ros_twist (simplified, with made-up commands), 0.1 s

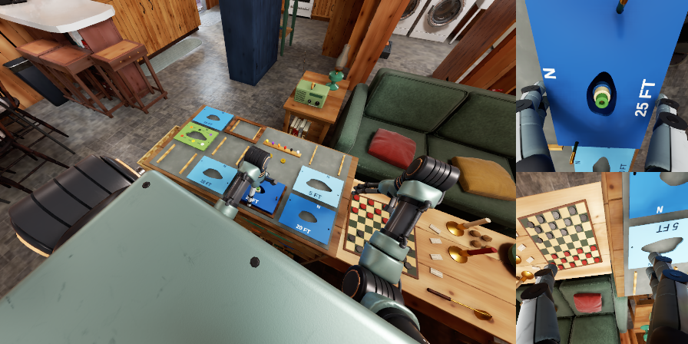R 544 -196 176, 16 0 -99, 0 100 0, 126, tips 0 -75 146, 12 74 147, -12 74 147. L 405 223 49, 0 0 -100, -100 -10 0, 126, tips 0 83 141, 12 -82 142, -12 -82 142. Base. Head 32 58. Camera 112 37 757, 45 28 -85, 53 -85 0

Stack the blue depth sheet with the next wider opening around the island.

right_twist: {linear: {x: 0.000, y: 0.000, z: 0.000}, angular: {x: 0.00, y: 0.00, z: 0.00}}
right_gripper: {position: 0.126}
right_thumb: {thumb_x: 0.000, thumb_y: 0.000, thumb_z: 0.000}
right_index: {index_x: 0.000, index_y: 0.000, index_z: 0.000}
right_middle: {middle_x: 0.000, middle_y: 0.000, middle_z: 0.000}
left_twist: {linear: {x: 0.000, y: -0.005, z: -0.044}, angular: {x: 0.00, y: 0.00, z: 0.00}}
left_gripper: {position: 0.126}
left_thumb: {thumb_x: 0.000, thumb_y: 0.029, thumb_z: -0.012}
left_index: {index_x: 0.000, index_y: -0.016, index_z: 0.002}
left_middle: {middle_x: 0.000, middle_y: -0.011, middle_z: 0.004}
cmd_vel: {linear: {x: 0.000, y: 0.000}, angular: {z: 0.00}}
head: {pan: 0.00, tilt: 0.00}
